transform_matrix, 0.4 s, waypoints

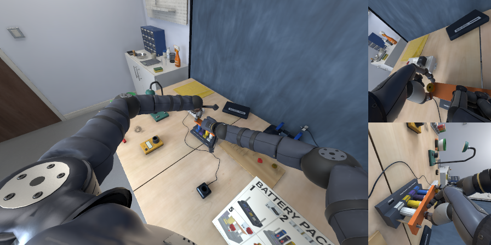R 647 145 114, 67 -8 -74, 12 99 1, 2, tips 15 35 125, 16 59 126, 6 44 74, -10 40 66, -21 39 59. L 688 244 119, 0 0 -100, -96 -29 0, 10, tips 3 -30 125, 27 -64 125, 7 -45 70, -10 -42 62, -22 -40 56. Base. Head 29 46. Camera 119 38 687, 61 33 -71, 48 -88 0
right matrix: -0.731 0.120 0.671 0.647 0.094 0.993 -0.076 0.145 -0.676 0.007 -0.737 0.114; gripper: 0.002; thumb: 0.015 0.035 0.125; index: 0.016 0.059 0.126; middle: 0.006 0.044 0.074; ring: -0.010 0.040 0.066; little: -0.021 0.039 0.059
left matrix: 0.294 -0.956 -0.003 0.688 -0.956 -0.294 0.000 0.244 -0.001 0.002 -1.000 0.119; gripper: 0.010; thumb: 0.003 -0.030 0.125; index: 0.027 -0.064 0.125; middle: 0.007 -0.045 0.070; ring: -0.010 -0.042 0.062; little: -0.022 -0.040 0.056
base: 0.000 0.000 0.000
head: 0.498 0.798

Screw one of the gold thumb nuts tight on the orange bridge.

right matrix: -0.739 0.120 0.663 0.646 0.090 0.993 -0.080 0.145 -0.668 0.001 -0.744 0.106; gripper: 0.003; thumb: 0.018 0.034 0.125; index: 0.016 0.060 0.126; middle: 0.006 0.044 0.075; little: -0.021 0.039 0.060
left matrix: 0.293 -0.956 -0.004 0.690 -0.956 -0.293 -0.001 0.244 -0.001 0.004 -1.000 0.117; gripper: 0.004; thumb: 0.016 -0.035 0.123; index: 0.016 -0.058 0.123; middle: 0.007 -0.045 0.069; little: -0.021 -0.041 0.055
